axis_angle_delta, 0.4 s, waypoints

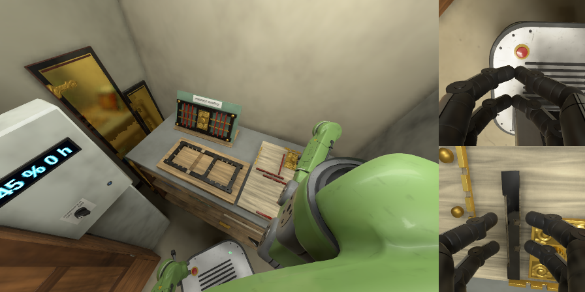R 295 -603 841, -11 -9 -99, 74 66 -14, 29, tips 18 -22 146, 18 22 146, -18 22 146, -18 -23 146. L 158 157 492, 0 0 -100, 0 -100 0, 0, tips 18 9 146, 18 -4 146, -18 -6 146, -18 7 146. Base. Head -22 50. Camera 102 -31 1502, 59 -24 -77, -38 -92 0

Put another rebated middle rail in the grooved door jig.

right position: -0.2 -0.4 0.0; rotation: -0.99 0.13 0.02 0.5; gripper: 2.9; thumb: 0.0 0.0 0.0; index: 0.0 0.0 0.0; middle: 0.0 0.0 0.0; ring: 0.0 0.0 0.0
left position: 0.0 0.0 0.0; rotation: -0.91 0.42 -0.07 0.1; thumb: 0.0 -0.3 -0.1; index: 0.0 0.4 -0.1; middle: 0.0 0.4 -0.1; ring: 0.0 -0.3 -0.2
base: 0.0 0.0 0.0
